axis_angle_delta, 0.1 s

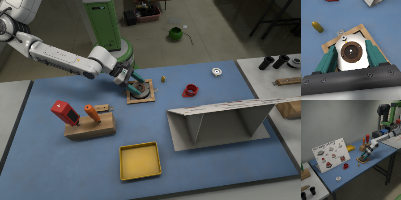R 674 227 47, 26 69 -67, 94 -35 0, 66. Base. Camera 1116 232 638, -52 6 -85, 12 99 -1

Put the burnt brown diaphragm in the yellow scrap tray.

position: 0.0 0.0 0.1; gripper: 2.6
base: 0.0 0.0 0.0
